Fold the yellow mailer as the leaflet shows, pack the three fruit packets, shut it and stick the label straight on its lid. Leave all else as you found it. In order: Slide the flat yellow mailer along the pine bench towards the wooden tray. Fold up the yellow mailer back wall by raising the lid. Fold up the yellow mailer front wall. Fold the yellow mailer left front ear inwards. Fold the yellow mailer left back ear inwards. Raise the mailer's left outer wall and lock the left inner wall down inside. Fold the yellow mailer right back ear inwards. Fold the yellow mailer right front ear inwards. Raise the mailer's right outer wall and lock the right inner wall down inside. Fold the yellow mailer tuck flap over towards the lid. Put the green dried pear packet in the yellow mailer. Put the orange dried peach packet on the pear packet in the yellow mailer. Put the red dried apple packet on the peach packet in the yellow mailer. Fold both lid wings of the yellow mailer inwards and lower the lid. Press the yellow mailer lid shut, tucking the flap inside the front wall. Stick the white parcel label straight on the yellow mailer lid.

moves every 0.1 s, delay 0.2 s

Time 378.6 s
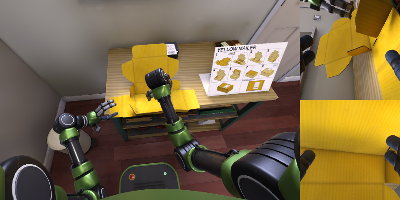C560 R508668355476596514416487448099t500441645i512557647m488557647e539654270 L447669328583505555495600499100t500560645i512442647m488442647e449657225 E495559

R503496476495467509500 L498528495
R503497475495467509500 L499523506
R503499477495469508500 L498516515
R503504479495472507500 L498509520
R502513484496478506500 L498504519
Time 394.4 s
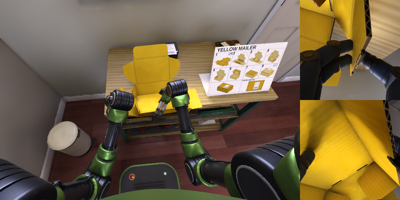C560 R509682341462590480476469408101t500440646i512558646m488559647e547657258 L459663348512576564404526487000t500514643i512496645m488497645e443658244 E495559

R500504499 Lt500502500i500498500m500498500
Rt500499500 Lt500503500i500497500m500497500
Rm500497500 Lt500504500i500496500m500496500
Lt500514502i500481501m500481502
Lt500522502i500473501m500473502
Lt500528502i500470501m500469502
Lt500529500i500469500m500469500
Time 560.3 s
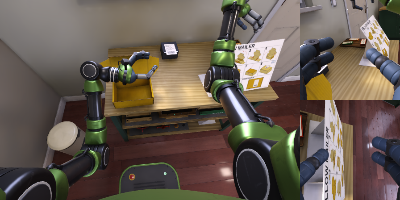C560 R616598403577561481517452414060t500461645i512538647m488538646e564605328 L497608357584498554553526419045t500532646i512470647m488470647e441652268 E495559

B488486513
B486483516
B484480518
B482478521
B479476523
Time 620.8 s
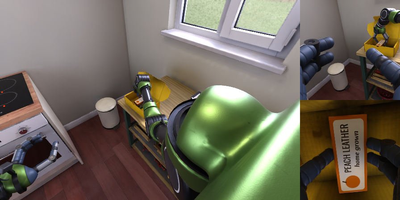C543 R483684447515598509567497426041t500471645i512530646m488529646e505633345 L403614314518498598595526483045t500532646i512470647m488470647e429658212 E448542

hold
hold
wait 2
R500499499
R500501499
R500503499
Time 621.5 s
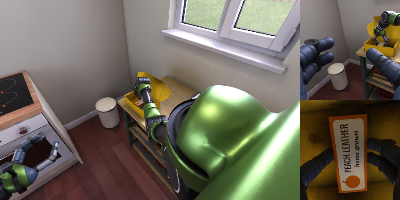C543 R483685447515598510567497426041t500471645i512530646m488529646e505633344 L403614314518498598595526483045t500532646i512470647m488470647e429658212 E448542

R500505499
R500505498
R500505498
R500505498t500508499m500492498
R500506499
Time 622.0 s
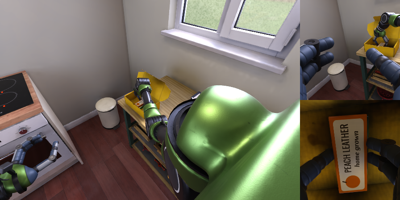C543 R483688447515598509567497426041t500471645i512530646m488529646e505633344 L403614314518498598595526483045t500532646i512470647m488470647e429658212 E448542

R501506499
R501506499
R500498498
hold
hold
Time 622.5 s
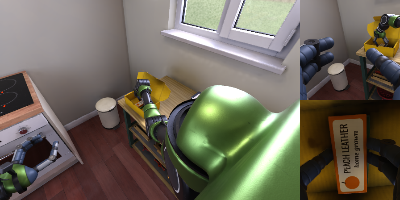C543 R483689448515598510567497426041t500470645i512529646m488528646e505633345 L403614314518498598595526483045t500532646i512470647m488470647e429659213 E448542

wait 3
Rt500506499i500496499m500496499
R501498499t500501500i500499500m500499500
Rt500499500i500501500m500501500
Rt500497500i500502500m500502500
Rt500497500i500504500m500504500
Rt500495500i500505500m500505500
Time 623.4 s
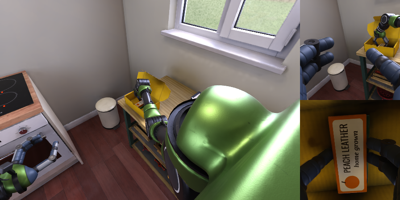C543 R483689447515598510567497426045t500468646i512531646m488530646e505633344 L403614314518498598595526483045t500532646i512470647m488470647e429658212 E448542

hold
Rm500503501
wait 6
R500495499t500493500i500507501m500507500
R500490499i500508501m500508500
R500482499t500494500
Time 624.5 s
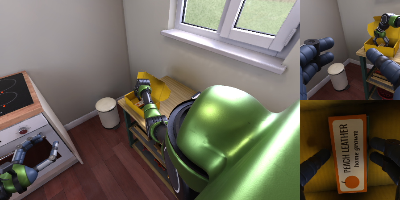C543 R483689447515598510567497426055t500463646i512535646m488536647e505633344 L403614314518498598595526483045t500532646i512470647m488470647e429658212 E448542

R500473498
R500462498
R499455498500498499500
R496453498502493495500
R493456497504486491500
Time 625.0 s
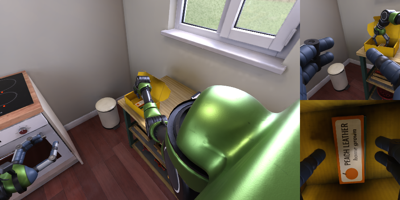C543 R483680447515598510567497426070t500456646i512543647m488543647e505633345 L403614314518498598595526483045t500532646i512470647m488470647e429658212 E448542

R489464495506479487500
R486471494508473484500
R483476494510469481500
R482477495511467480500
R481475496511466480500
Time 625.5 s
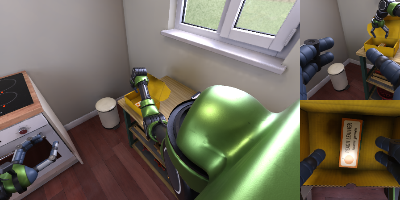C543 R479664447526594522582491443070t500456646i512543647m488543647e502633344 L403614314518498598595526483045t500532646i512470647m488470647e429658212 E448542

R481474497511467480500
R481473498511467480500
R480472498512467480500
R480471498512467480500
R480470498513467480500
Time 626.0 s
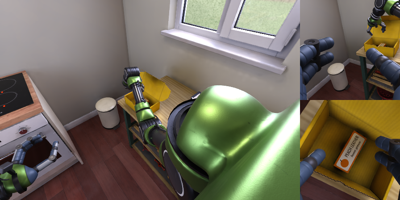C543 R472655447534580550594471482070t500456646i512543647m488543647e497636340 L403614314518498598595526483045t500532646i512470647m488470647e429658212 E448542

R480469498513467480500
R481468498513467480500
R481468497513467480500
R482468497513467480500
R484468496513467480500
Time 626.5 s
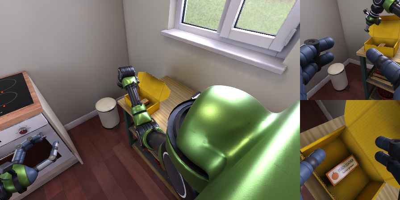C543 R464642447524560576582446517070t500456646i512543647m488543647e495638336 L403614314518498598595526483045t500532646i512470647m488470647e429658212 E448542

R485468496513467480500
R486469494513467480500
R487469493514467479500
R488470492514468479500
R490471490514468479500
